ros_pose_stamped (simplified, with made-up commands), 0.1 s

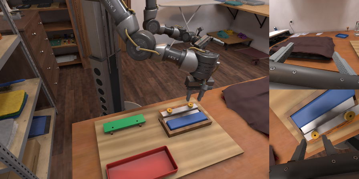R 532 -101 864, -1 0 -100, -84 -55 1, 44. L 529 296 968, 93 -36 -7, -36 -86 -37, 110. Base. Camera 580 -706 1364, -42 65 -64, 84 54 0
right_pose: {position: {x: 0.5322, y: -0.1006, z: 0.8637}, orientation: {x: 0.879, y: -0.476, z: -0.002, w: 0.003}}
right_gripper: {position: 0.0443}
left_pose: {position: {x: 0.5293, y: 0.2961, z: 0.9679}, orientation: {x: -0.681, y: 0.268, z: -0.682, w: 0.000}}
left_gripper: {position: 0.1100}
base: {forward: 0.0000, left: 0.0000, turn_left: 0.000}

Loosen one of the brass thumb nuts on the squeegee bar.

right_pose: {position: {x: 0.5303, y: -0.0994, z: 0.8456}, orientation: {x: 0.890, y: -0.456, z: -0.001, w: 0.002}}
left_pose: {position: {x: 0.5292, y: 0.2955, z: 0.9682}, orientation: {x: -0.681, y: 0.268, z: -0.682, w: 0.001}}
base: {forward: 0.0002, left: 0.0000, turn_left: 0.001}
